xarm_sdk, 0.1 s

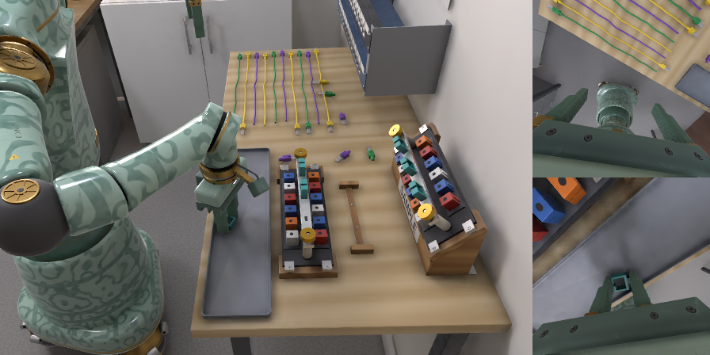R 417 -404 19, -1 0 -100, -64 -77 0, 28. L 457 48 228, 0 0 -100, 0 -100 0, 110. Camera 360 -968 625, 18 72 -67, 96 -27 -4
right.set_servo_cartesian([417.2, -404.1, 19.0, 179.8, 0.2, -39.7])
right.set_gripper_position(220)
left.set_servo_cartesian([456.9, 48.4, 227.6, -180.0, 0.1, 0.0])
left.set_gripper_position(850)

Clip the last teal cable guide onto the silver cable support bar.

right.set_servo_cartesian([417.6, -404.2, 20.5, 179.8, 0.1, -39.7])
right.set_gripper_position(1)
left.set_servo_cartesian([457.0, 48.4, 227.6, -180.0, 0.0, 0.0])
